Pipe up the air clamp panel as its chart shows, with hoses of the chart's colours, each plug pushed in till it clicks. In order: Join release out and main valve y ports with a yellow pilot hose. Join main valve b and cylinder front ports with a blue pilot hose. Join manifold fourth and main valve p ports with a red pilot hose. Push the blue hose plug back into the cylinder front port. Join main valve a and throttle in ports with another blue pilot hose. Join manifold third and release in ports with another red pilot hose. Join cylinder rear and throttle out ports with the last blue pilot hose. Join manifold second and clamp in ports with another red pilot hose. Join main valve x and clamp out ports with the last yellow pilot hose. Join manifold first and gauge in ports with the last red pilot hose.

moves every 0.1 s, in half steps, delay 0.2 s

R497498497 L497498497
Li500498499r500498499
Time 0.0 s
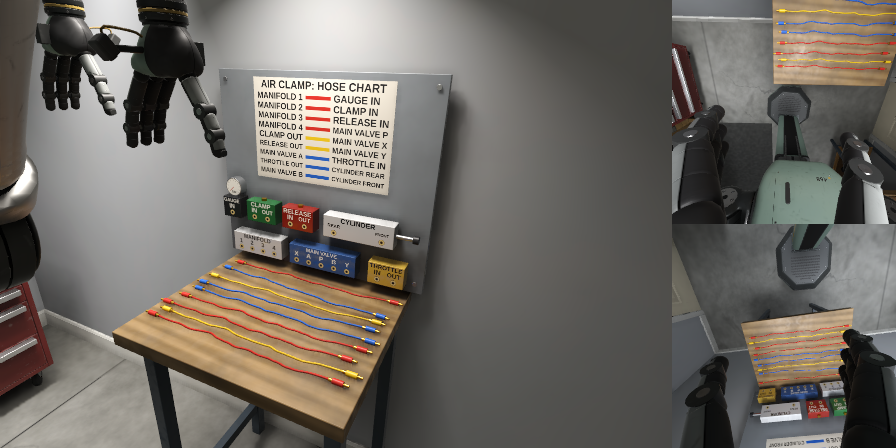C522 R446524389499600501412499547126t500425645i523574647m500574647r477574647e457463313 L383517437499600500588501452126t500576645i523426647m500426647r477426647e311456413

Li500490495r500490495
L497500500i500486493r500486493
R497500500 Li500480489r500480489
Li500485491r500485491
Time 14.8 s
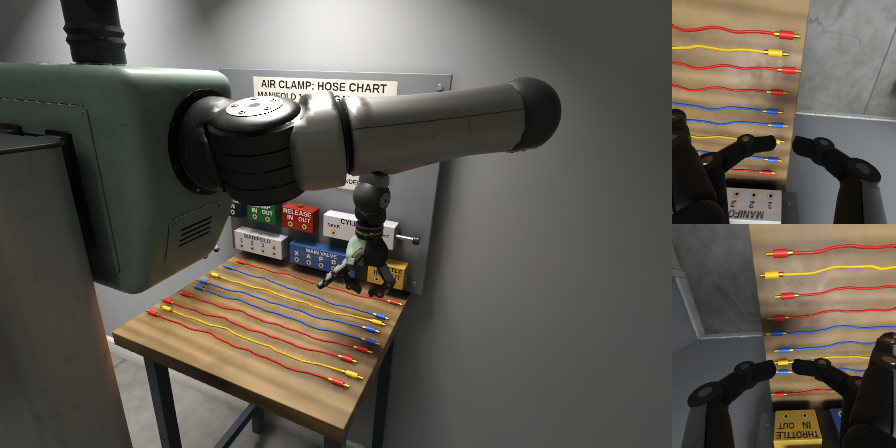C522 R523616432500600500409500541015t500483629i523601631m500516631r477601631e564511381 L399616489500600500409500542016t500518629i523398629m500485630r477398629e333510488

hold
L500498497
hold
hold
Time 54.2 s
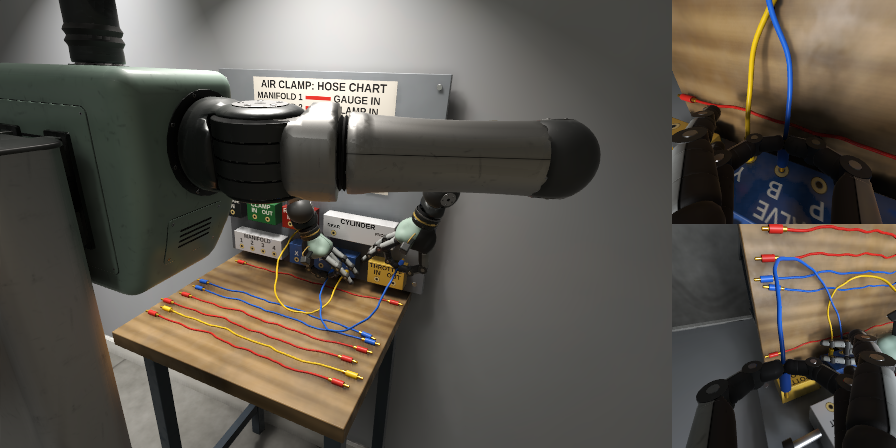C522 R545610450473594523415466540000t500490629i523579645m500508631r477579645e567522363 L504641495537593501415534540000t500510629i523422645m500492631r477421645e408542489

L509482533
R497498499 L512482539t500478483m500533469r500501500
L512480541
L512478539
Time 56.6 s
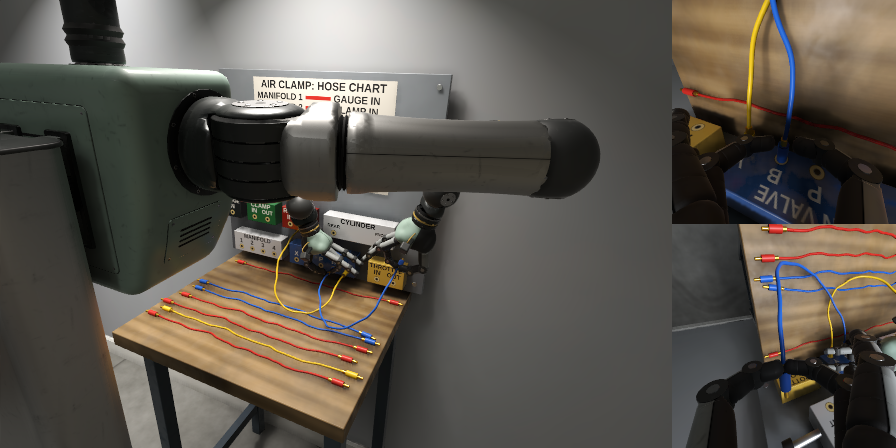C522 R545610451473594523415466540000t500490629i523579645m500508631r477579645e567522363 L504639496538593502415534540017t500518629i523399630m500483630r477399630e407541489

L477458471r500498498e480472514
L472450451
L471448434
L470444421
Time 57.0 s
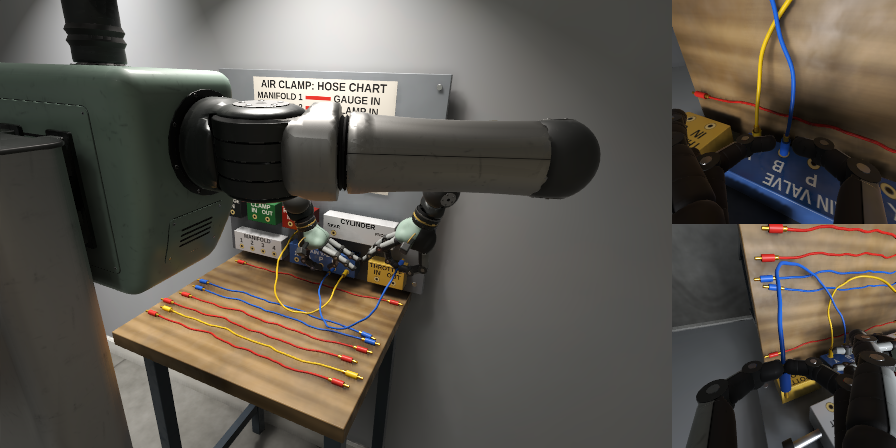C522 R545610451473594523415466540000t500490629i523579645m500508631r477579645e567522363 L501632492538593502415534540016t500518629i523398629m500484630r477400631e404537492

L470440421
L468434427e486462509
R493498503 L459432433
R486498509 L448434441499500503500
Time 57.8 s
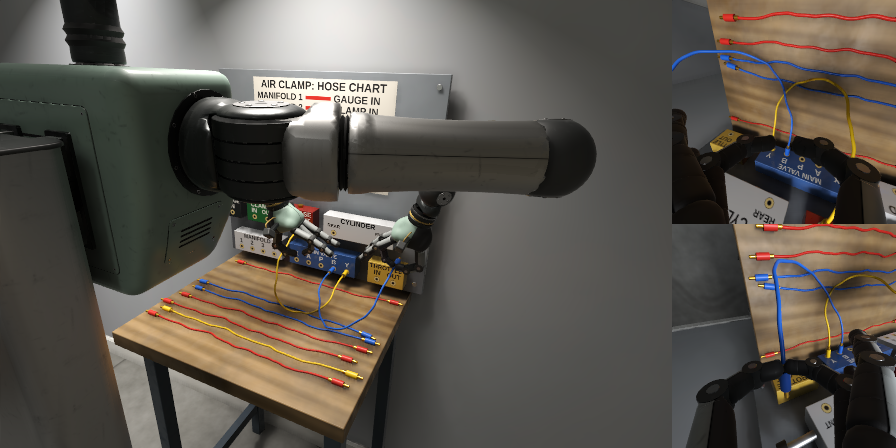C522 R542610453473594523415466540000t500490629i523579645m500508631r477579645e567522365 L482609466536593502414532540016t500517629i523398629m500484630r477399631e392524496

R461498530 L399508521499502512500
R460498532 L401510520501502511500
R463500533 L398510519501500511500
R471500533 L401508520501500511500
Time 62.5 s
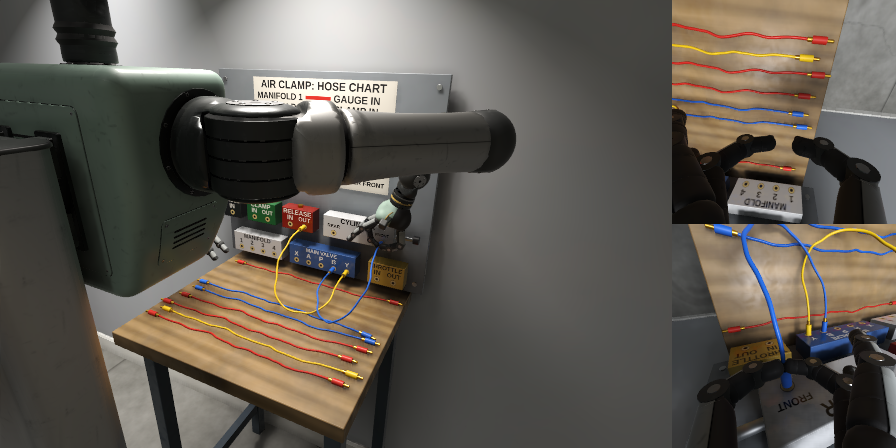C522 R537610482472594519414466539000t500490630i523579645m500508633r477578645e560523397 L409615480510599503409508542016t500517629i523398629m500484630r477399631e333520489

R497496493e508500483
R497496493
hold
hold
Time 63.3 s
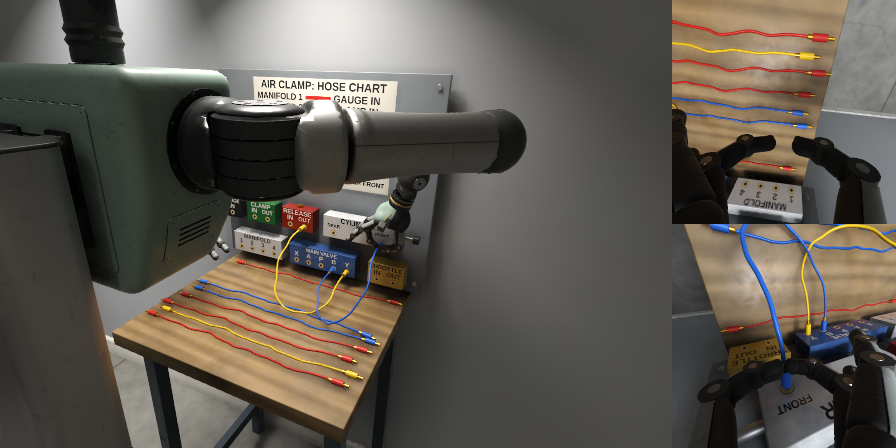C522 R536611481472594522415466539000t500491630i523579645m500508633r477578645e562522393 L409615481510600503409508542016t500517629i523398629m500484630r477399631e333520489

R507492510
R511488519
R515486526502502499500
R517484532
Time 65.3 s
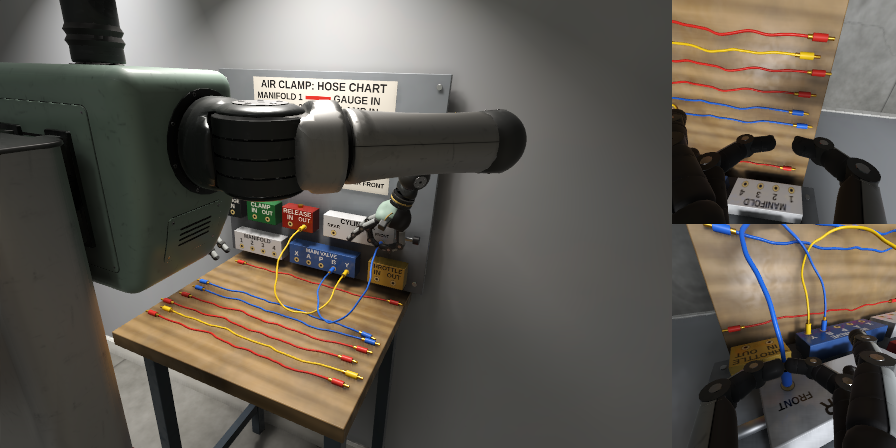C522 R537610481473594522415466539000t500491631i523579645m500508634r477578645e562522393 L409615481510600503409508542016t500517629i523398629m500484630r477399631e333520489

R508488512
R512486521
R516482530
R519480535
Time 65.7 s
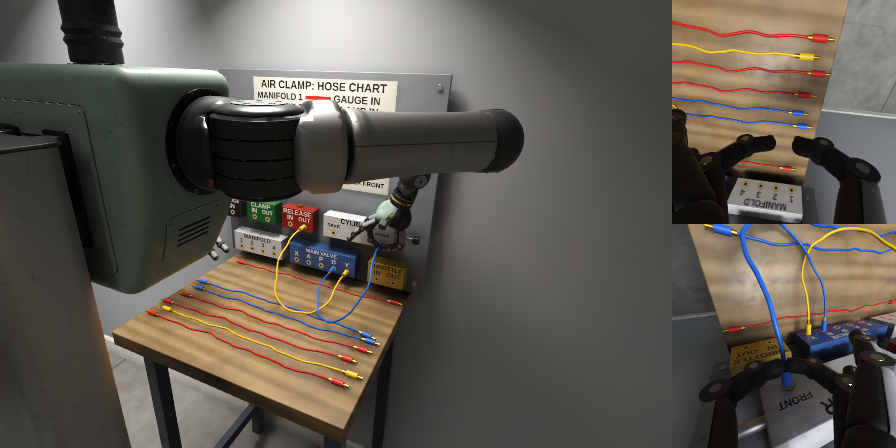C522 R537610481472594520415466539000t500491631i523579645m500508634r477578645e561522394 L409615481510599503409508542016t500517629i523398629m500484630r477399631e333520489

R522478536
R522476538
R524474537
R524472537m500463462
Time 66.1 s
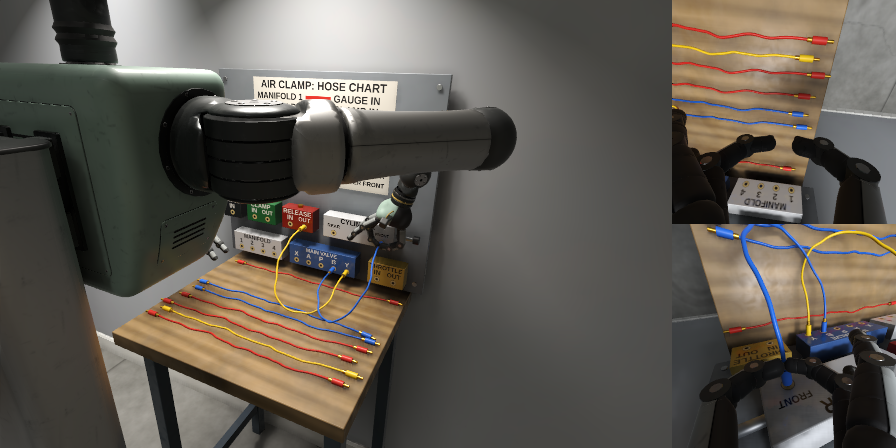C522 R537609481471594519415466540000t500491631i523579645m500508634r477578645e560522397 L409615480510599503409508542016t500517629i523398629m500484630r477399631e333520489

R524470537t500524478
R523470535
R518478525
R511484515t500525477m500462460
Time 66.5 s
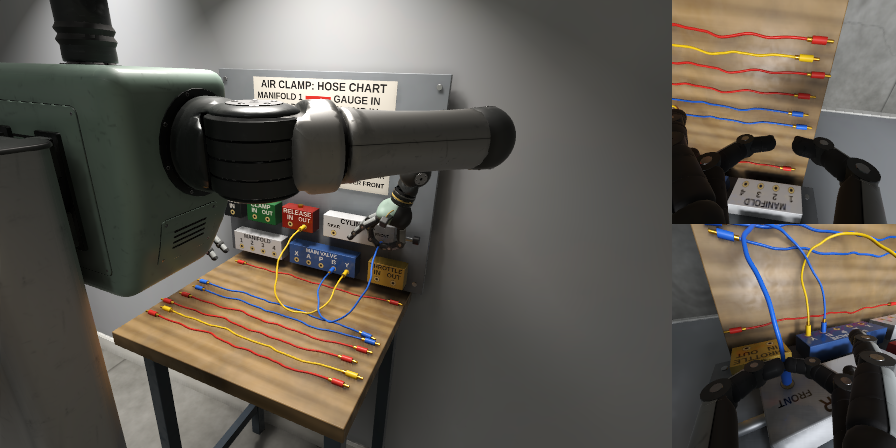C522 R537609481471594518415466540000t500491632i523579645m500507635r477578645e560522398 L409615480510599503409508542016t500517629i523398629m500484630r477399631e333520489

R507488506
R504490498
R501490497
hold
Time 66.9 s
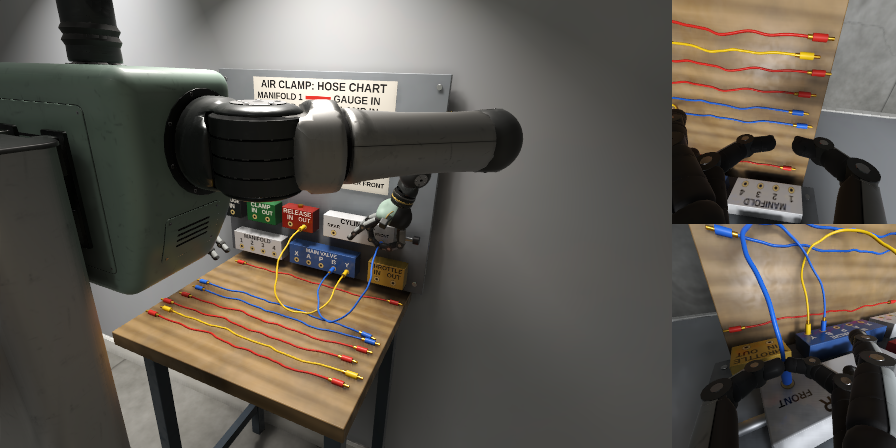C522 R537609481472594520415466539000t500491632i523579645m500508635r477578645e561522395 L409615481510600503409508542016t500517629i523398629m500484630r477399631e333520489

hold
R501494497t500524478i500500499m500463464
R498496496t500518484i500506496m500471472r500506497
Rt500504493i500516490m500490488r500517491
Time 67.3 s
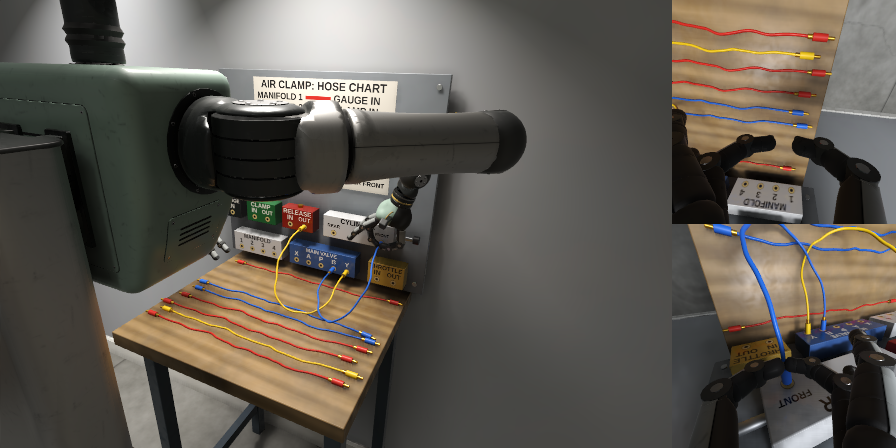C522 R537609481472594521415466539000t500491632i523579645m500508635r477578645e562522393 L409615481510600503409508542016t500517629i523398629m500484630r477399631e333520489

Rt500492498i500520488m500506495r500520488
Rt500491498m500509495r500516490
R500496496t500491498i500510492m500510497r500510492
Rt500495499m500506500
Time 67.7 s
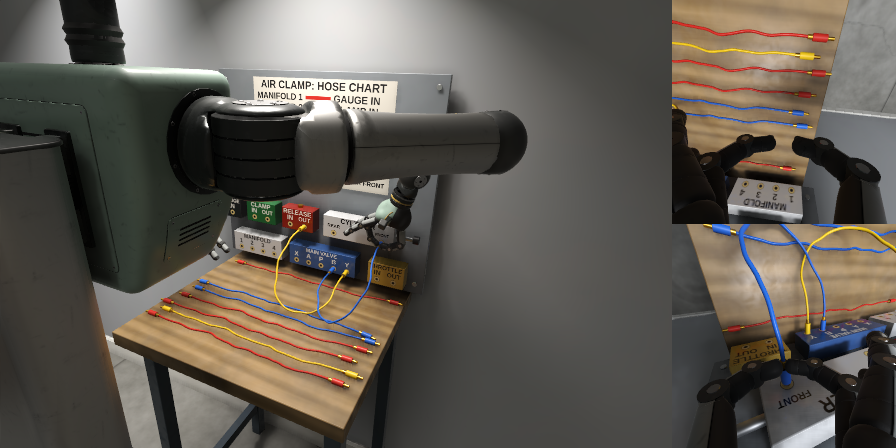C522 R537609481473594522415466539003t500488630i523596635m500509631r477595636e562523393 L409615481510600503409508542016t500517629i523398629m500484630r477399631e333520489

Ri500503497m500501501r500503497
Rt500500501i500504496
Rt500501500i500503497
Rt500501500r500504497
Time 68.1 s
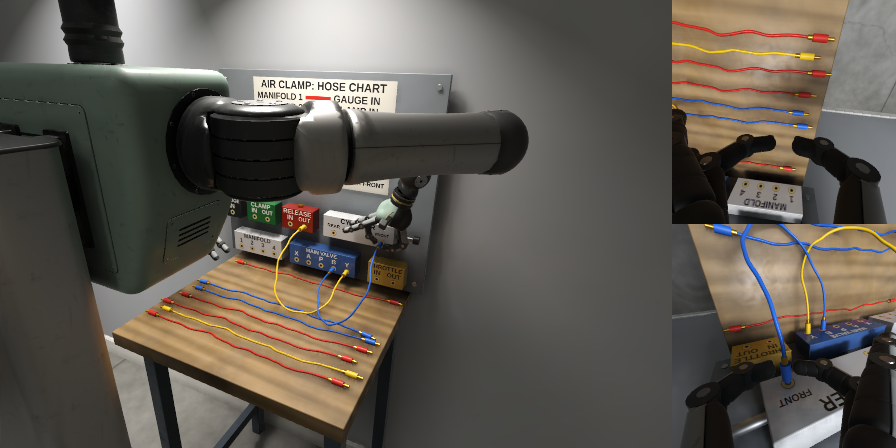C522 R537609481473594522415466539017t500482629i523600632m500517630r477600631e562522392 L409615481510600503409508542016t500517629i523398629m500484630r477399631e333520489

R498498496
R498500496i500503498r500502498
R491506495
R485510496i500504497
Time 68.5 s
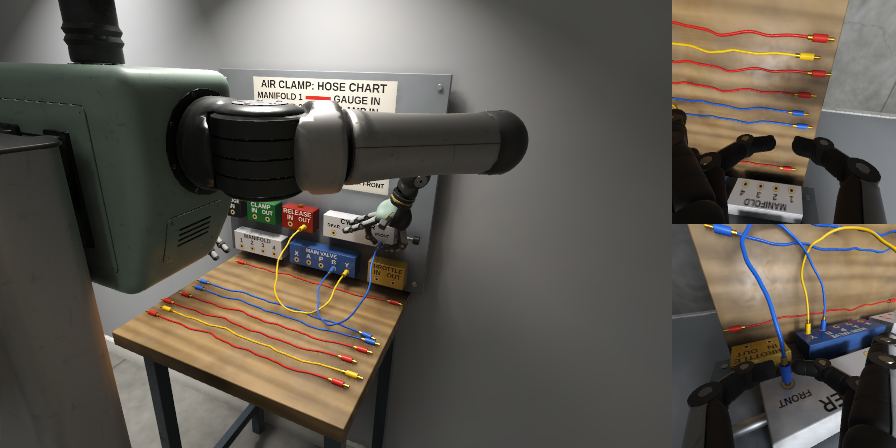C522 R537609481473594522415466539015t500483629i523599632m500516630r477603629e562522392 L409615481510600503409508542016t500517629i523398629m500484630r477399631e333520489

R489506496i500502498
hold
Ri500501499
hold
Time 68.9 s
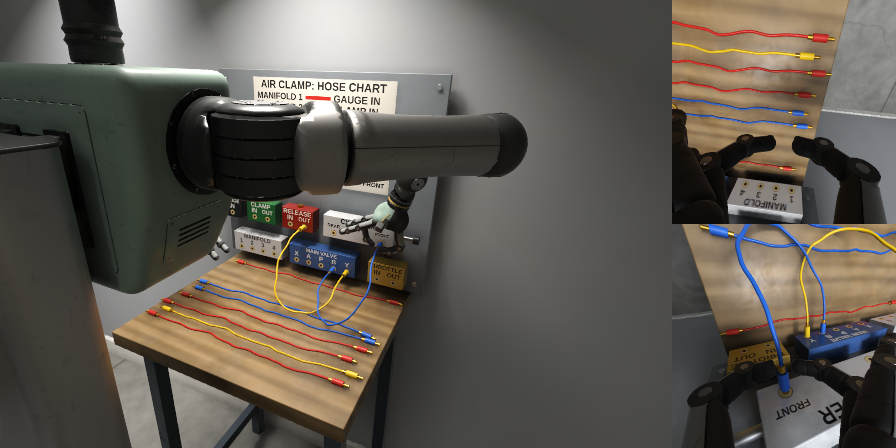C522 R535611480473594522415466539015t500483629i523602630m500516630r477603629e562523393 L409615481510600503409508542016t500517629i523398629m500484630r477399631e333520489

Rt500502500i500502498m500498500
Rt500505500m500495500
hold
Rt500504500m500495500
Rt500504500m500495500
Rm500495500
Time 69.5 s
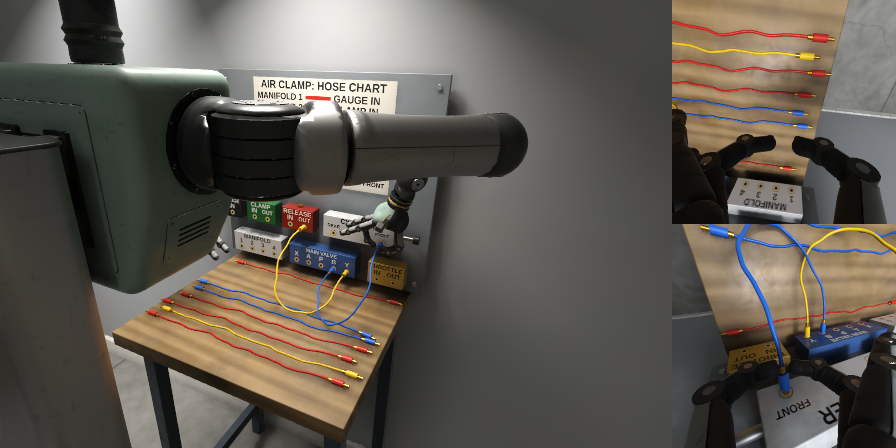C522 R535611480473594522415466539007t500486629i523600632m500512630r477603629e562523392 L409615481510600503409508542016t500517629i523398629m500484630r477399631e333520489

Rt500504500m500495500
Rt500502500m500499500
Rt500507494i500501499m500488491r500497502
Rt500515488i500498501m500476481r500494505
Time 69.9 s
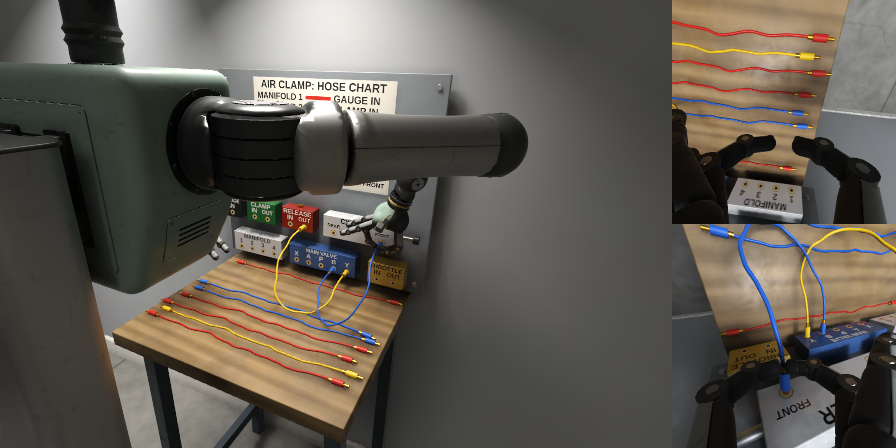C522 R535611480473594522415466539002t500489630i523600632m500508631r477603629e562523392 L409615481510600503409508542016t500517629i523398629m500484630r477399631e333520489

Rt500521482i500495504m500470471r500494505
Ri500494504m500470472r500494505
Rt500520485i500496503m500473477r500494505
Rt500518487i500498502m500472476r500493505
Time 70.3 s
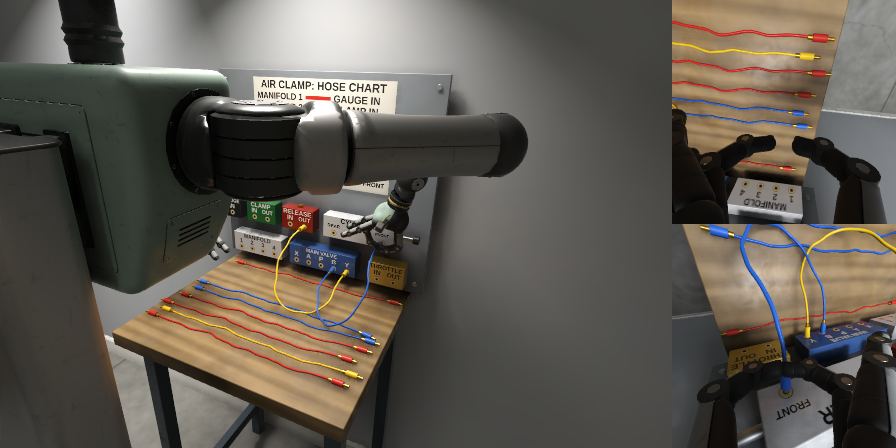C522 R535611480473594522415466539000t500492627i523594637m500504628r477597634e562523392 L409615481510600503409508542016t500517629i523398629m500484630r477399631e333520489

Rr500493504
Rt500518486i500499500r500493504
Rr500493504
Ri500499501r500494503
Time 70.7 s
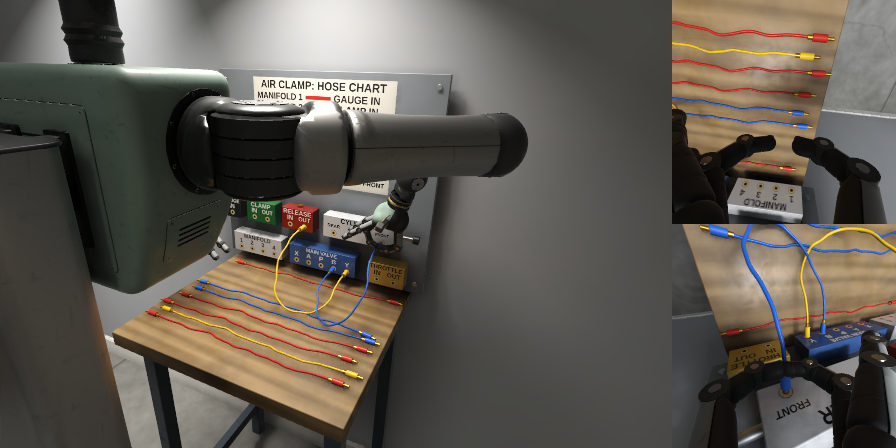C522 R535611480473594522415466539000t500493627i523589640m500504629r477589639e562523392 L409615481510600503409508542016t500517629i523398629m500484630r477399631e333520489

Rt500512491i500503498m500480484r500501500
Rt500499498i500509493m500498496r500512493
Rt500489502i500507494m500513502r500513491
Rt500488502i500509493m500515503r500514489
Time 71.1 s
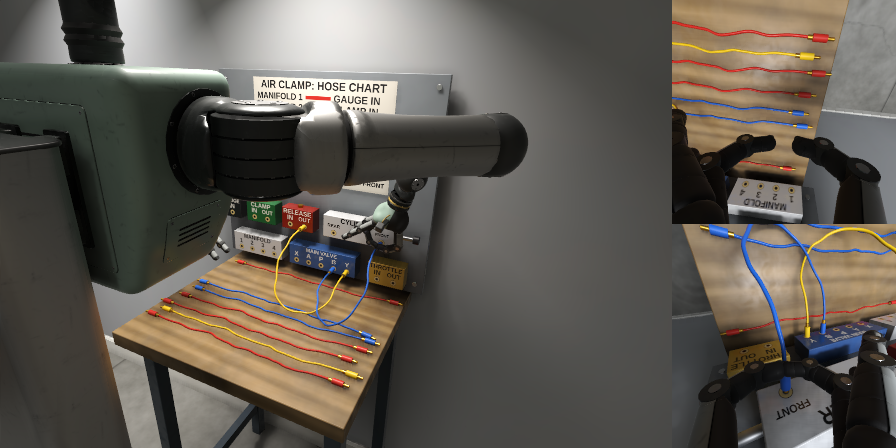C522 R535611480473594522415466539000t500492627i523590639m500504629r477586641e562523392 L409615481510600503409508542016t500517629i523398629m500484630r477399631e333520489

Ri500507495
Rm500506501r500509493
Rt500498500i500504497m500501500
R497500499i500505496r500503497
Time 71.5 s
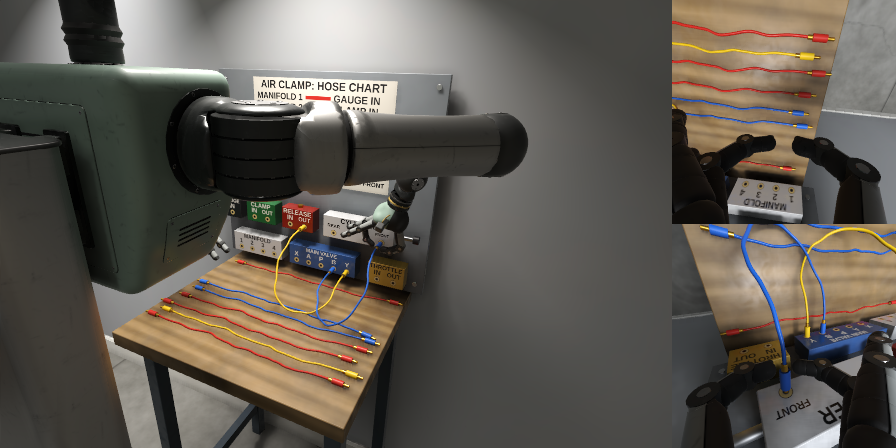C522 R535611480473594522415466539018t500482629i523596635m500517631r477599633e562523392 L409615481510600503409508542016t500517629i523398629m500484630r477399631e333520489

R496506506t500501500i500505496
R497510512m500499500
R498508510
hold
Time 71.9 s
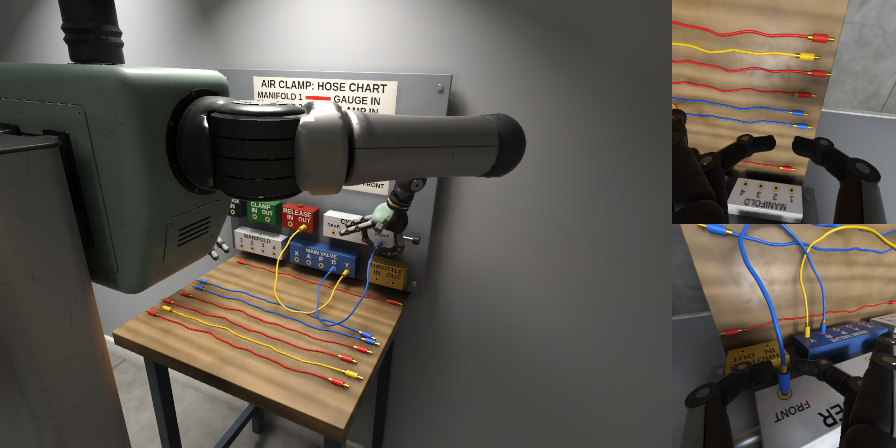C522 R535612481473594522415466539019t500481629i523601631m500517631r477603629e562524393 L409615481510600503409508542016t500517629i523398629m500484630r477399631e333520489

Rt500501500m500499500
hold
hold
hold
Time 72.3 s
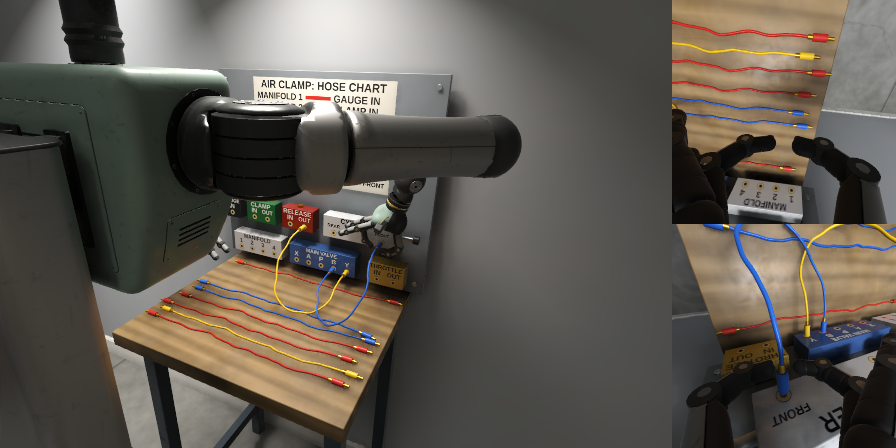C522 R535613482473594522415466539017t500482629i523602630m500516631r477603629e561524395 L409615481510600503409508542016t500517629i523398629m500484630r477399631e333520489

Rt500503500m500497500
Rt500504500m500495500
Rt500504500m500495500
Rt500499500m500495500
Rm500495500
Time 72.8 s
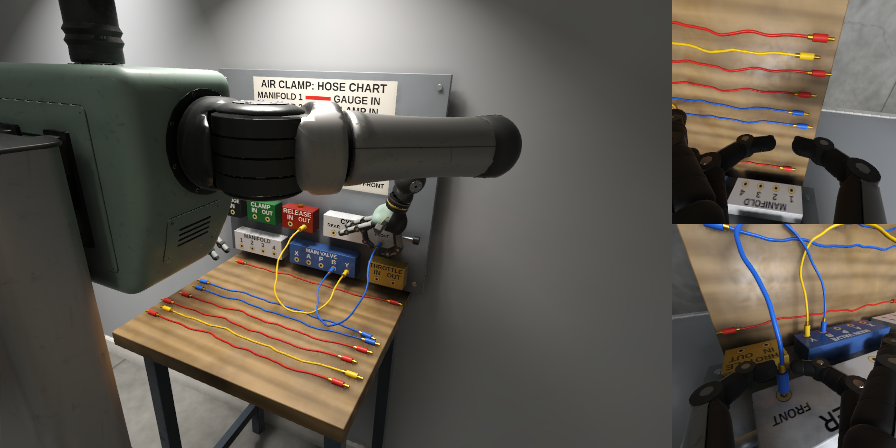C522 R535613482473594522415466539011t500484629i523602629m500513631r477603629e561524395 L409615481510600503409508542016t500517629i523398629m500484630r477399631e333520489

Rm500497500
Rt500507496i500498501m500491494r500497503
Rt500512494i500495505m500485489r500494505
Ri500494505r500494505
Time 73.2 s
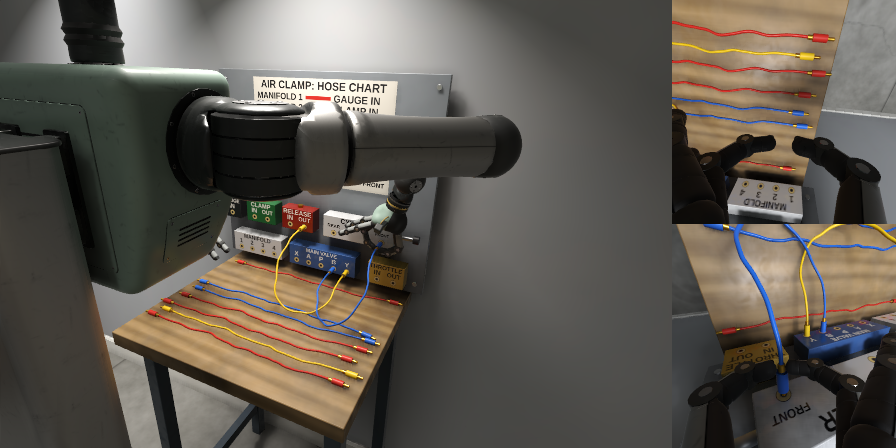C522 R535612482473594522415466539008t500483629i523602630m500509631r477603629e561524395 L409615481510600503409508542016t500517629i523398629m500484630r477399631e333520489

Rt500510495i500494505m500486491r500494505
Rt500510495i500494505r500494505
Rt500512494i500493505m500483489r500494505
Rt500514492i500493505m500480486r500493505
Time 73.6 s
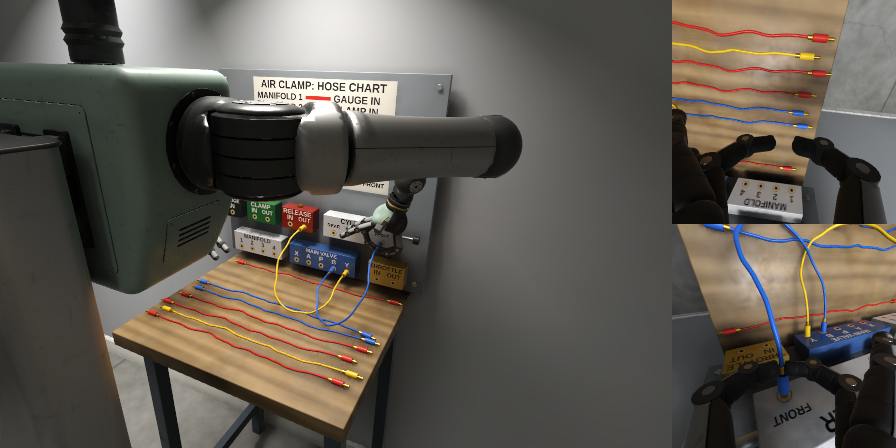C522 R535613482473594522415466539003t500487628i523596635m500507629r477596634e561524395 L409615481510600503409508542016t500517629i523398629m500484630r477399631e333520489

Rt500516490m500477483
Rt500518488i500495503m500474479
R500496504t500520485i500497502m500471474r500497502
R504494514
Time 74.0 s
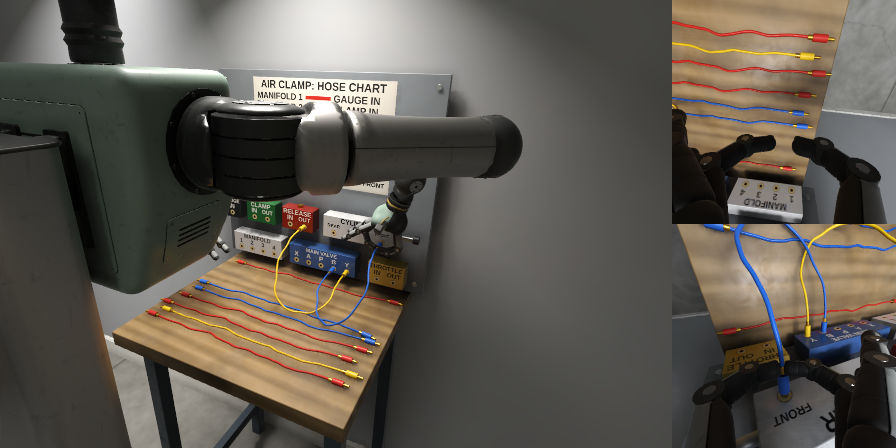C522 R535613482473594522415466540001t500488628i523589640m500507629r477589640e561524395 L409615481510600503409508542016t500517629i523398629m500484630r477399631e333520489

R507492523i500498501m500471475e491490528
R510490531t500520486i500499500
R512488534
R515486537i500498501
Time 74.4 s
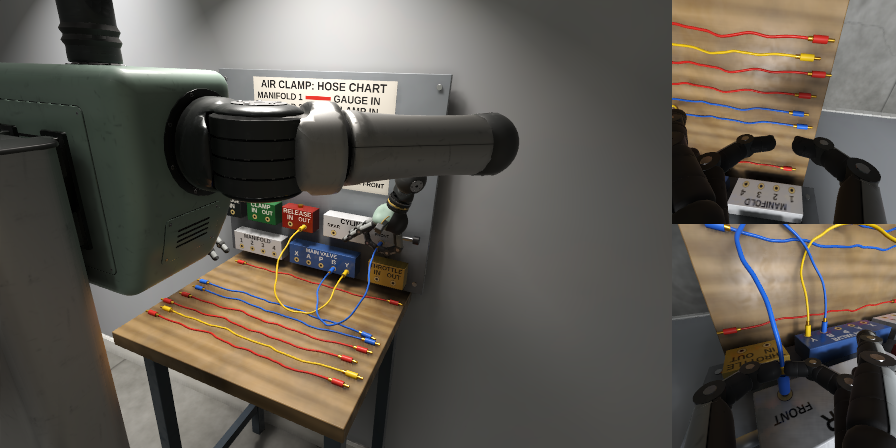C522 R535613482472594521415466540001t500488627i523585642m500507629r477587641e560524396 L409615480510599503409508542016t500517629i523398629m500484630r477399631e333520489

R513486532i500496502m500470474
R515482533
R513484527
R506492517t500521485i500497501
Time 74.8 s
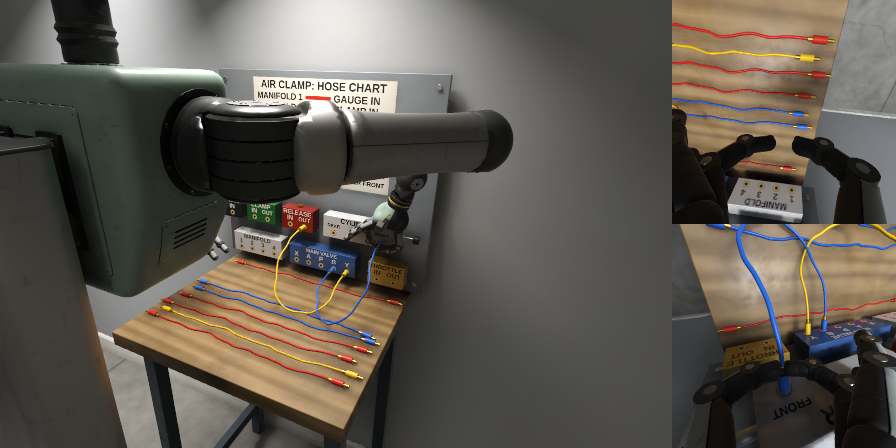C522 R536612483472594520415466540001t500488628i523583643m500507629r477587641e559523399 L409615480510599503409508542016t500517629i523398629m500484630r477399631e333520489

R502496508
R498498501
R495498498i500498501
R495498498
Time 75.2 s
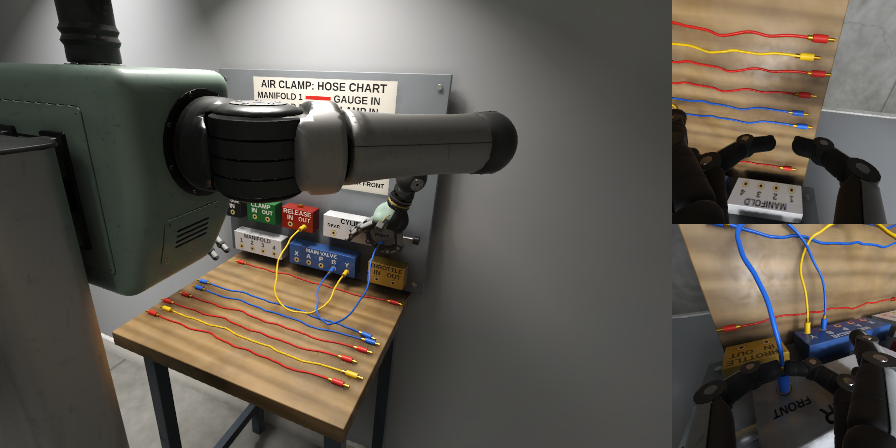C522 R536612483473594522415466540001t500488628i523579645m500507630r477587642e560523397 L409615481510600503409508542016t500517629i523398629m500484630r477399631e333520489

hold
hold
R496498502t500519487i500502499m500472477r500502499
Rt500510493i500512493m500485489r500507495
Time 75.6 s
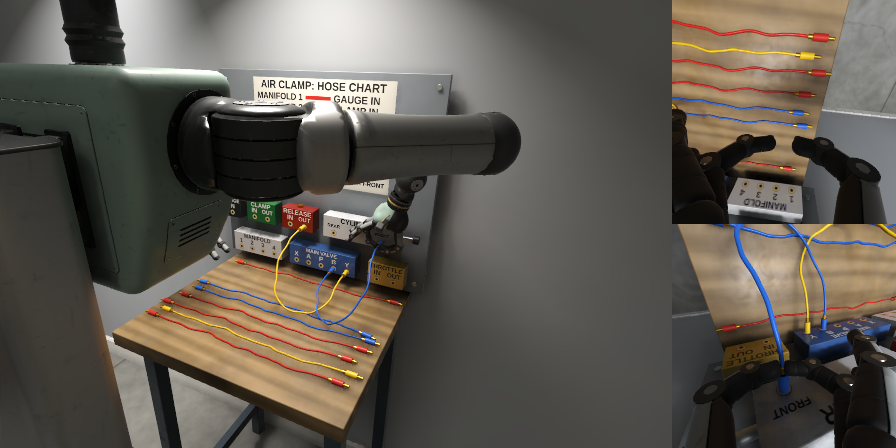C522 R536612483473594522415466540000t500488628i523577645m500507630r477587642e561523396 L409615481510600503409508542016t500517629i523398629m500484630r477399631e333520489

Rt500498499i500520488m500502498r500513490
Rt500494501i500518489m500509501r500511491
Ri500512491m500510501r500510492
Rt500495501i500508493m500509502r500507494
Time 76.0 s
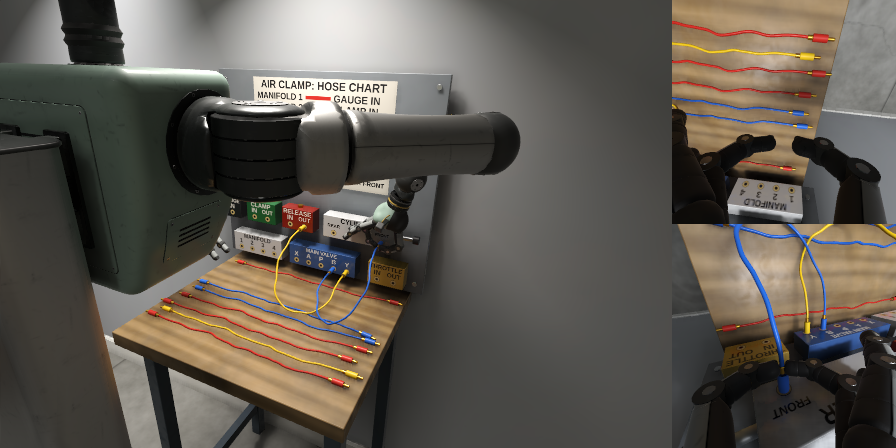C522 R536612483473594522415466540004t500486628i523592637m500508629r477593637e561523396 L409615481510600503409508542016t500517629i523398629m500484630r477399631e333520489

Rm500504501r500507494
R501498497m500501500r500504496 L500500500
R502486490m500499500 L503502505
R502472481t500501500 L504504514502500499500
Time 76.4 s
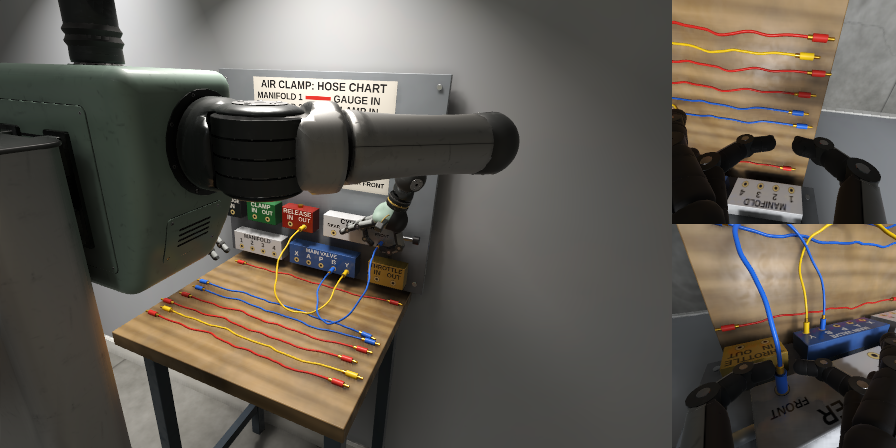C522 R535612484473594522415466539018t500481629i523602630m500517631r477601631e560523396 L409615481510600503409508542016t500517629i523398629m500484630r477399631e333520489

R488466459 L509508524
R470468437 L513512536504500498500
R457476418 L517514545503500496500
R453482409e519494432 L520516552503500496500
